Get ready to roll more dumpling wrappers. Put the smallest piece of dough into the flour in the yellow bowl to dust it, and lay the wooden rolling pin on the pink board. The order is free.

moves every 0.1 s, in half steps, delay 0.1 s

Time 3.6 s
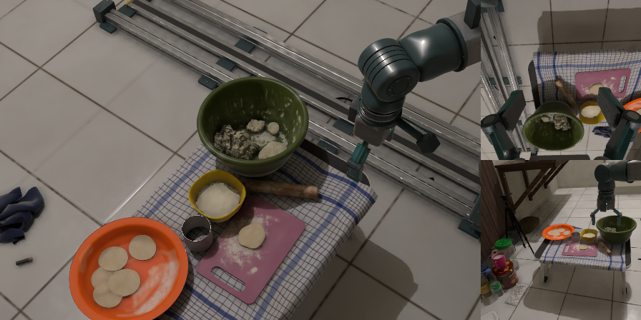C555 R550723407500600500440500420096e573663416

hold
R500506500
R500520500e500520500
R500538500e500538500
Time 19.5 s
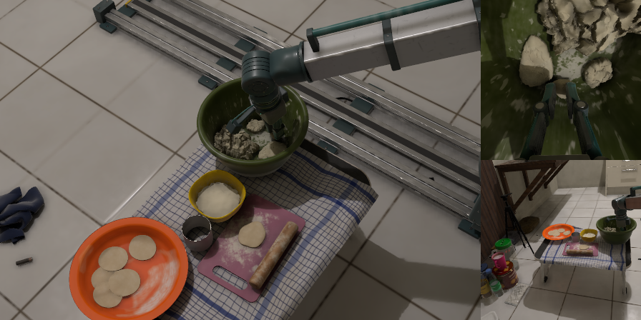C555 R508781469514598511438500579014e524716461

hold
hold
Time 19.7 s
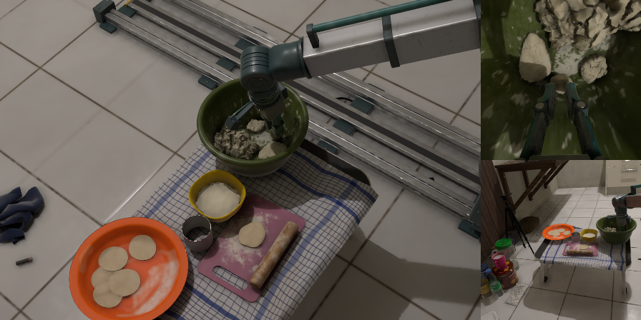C555 R508778470514598511438500579014e523714462

hold
hold
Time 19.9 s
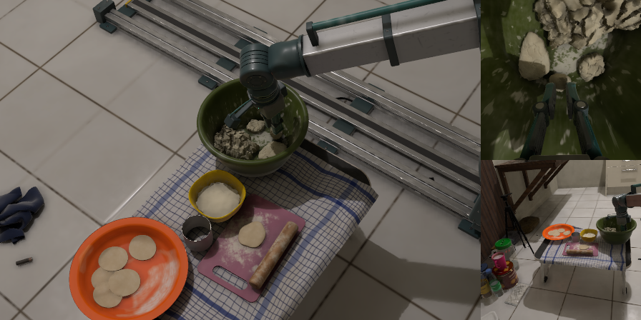C555 R508778470514598511438500579014e523714462

R500500500500500500524
hold
hold
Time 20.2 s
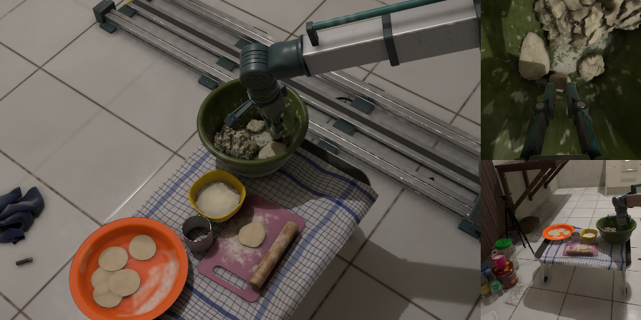C555 R508778470514598511438500579020e523714462

hold
hold
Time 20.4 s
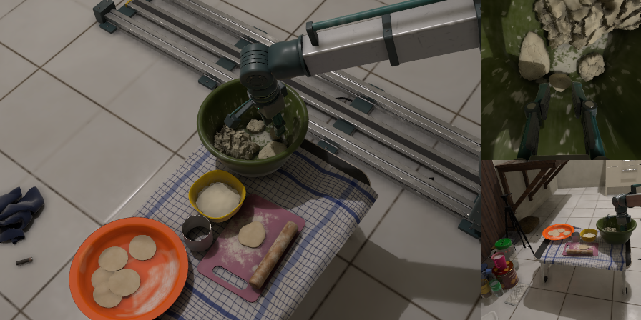C555 R508778470514598511438500579038e523714462

hold
R500506502500502502500
R502518502497504504500
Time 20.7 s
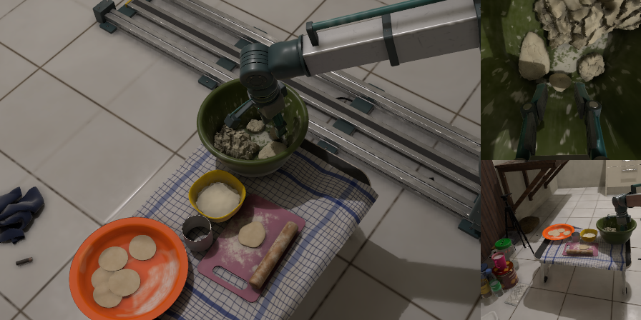C555 R508778470514598511438500579038e523714462

R501528504495504505500
R502530502495504505500
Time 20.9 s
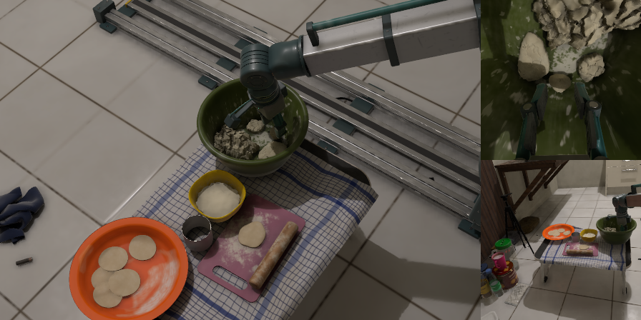C555 R508779470514598511439500579038e524715462

R500528502
R500522500
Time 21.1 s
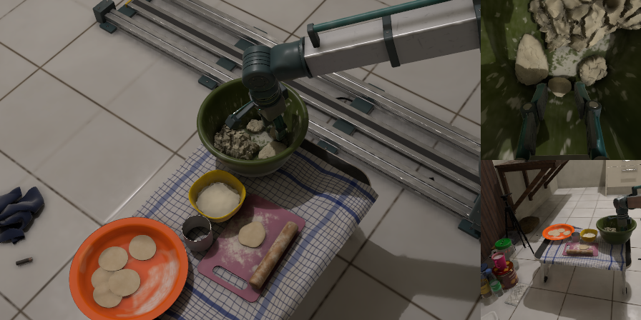C555 R508782470512599509440500580038e525718464

R500518500
hold
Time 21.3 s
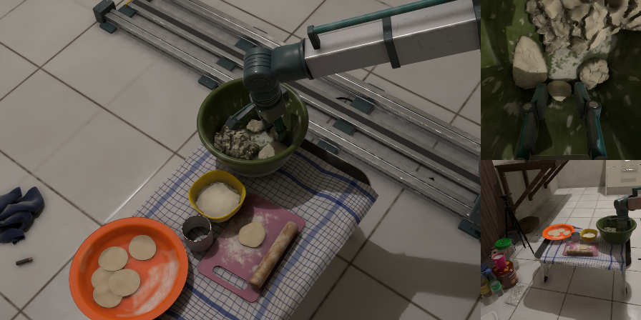C555 R508784470511599508440500580038e525719464

hold
hold
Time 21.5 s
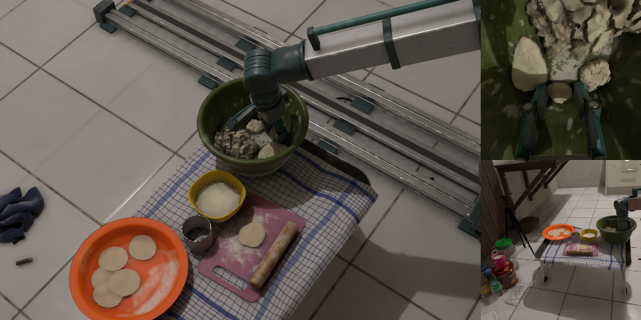C555 R508784470511599508440500580038e525720464

hold
hold
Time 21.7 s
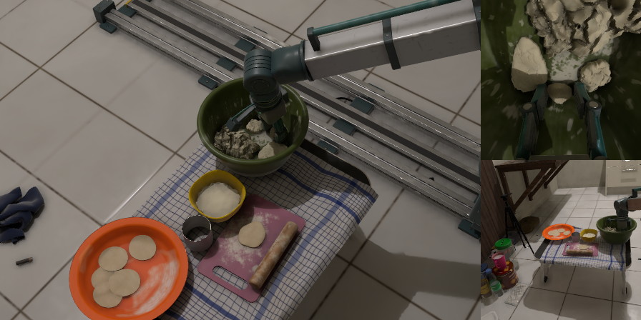C555 R508784470511599508440500580038e525720464

hold
hold
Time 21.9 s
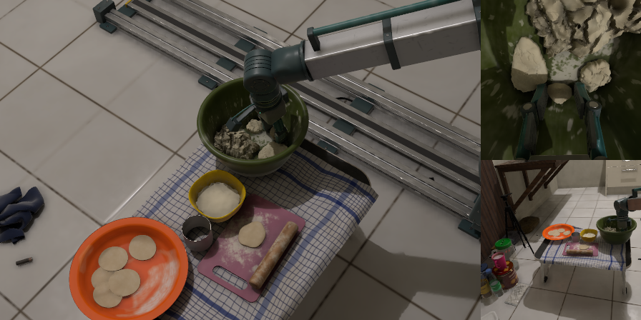C555 R508784470511599508440500580038e525720464

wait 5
R502504502500500500482
hold
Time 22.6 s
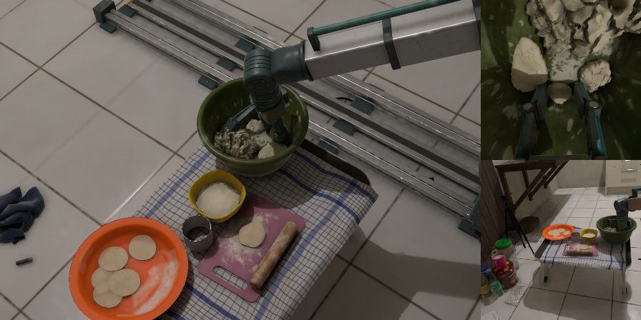C555 R508784470511599508440500580038e525720464

hold
hold
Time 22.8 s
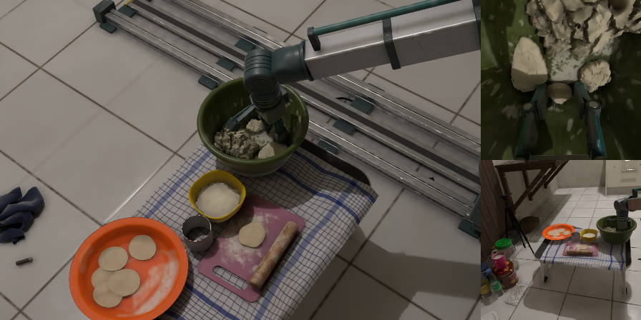C555 R508785470511599508440500580032e525720464

R500504500
hold
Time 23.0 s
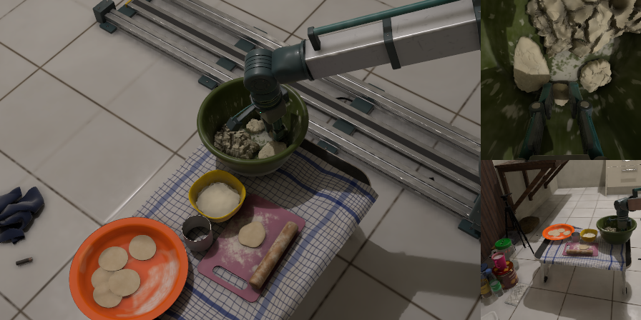C555 R508784470511599508440500580020e525720464

R500504500
R498490500
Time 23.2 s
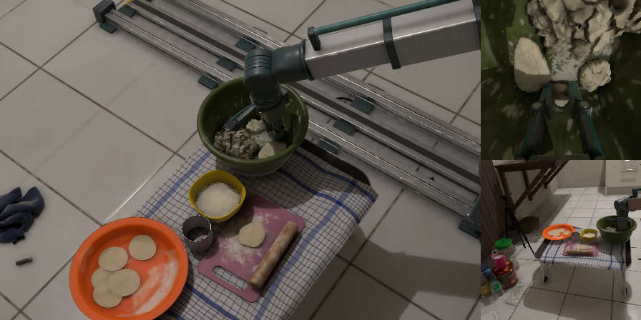C555 R508784470511599508440500580020e525720464

R496472497
R495444495
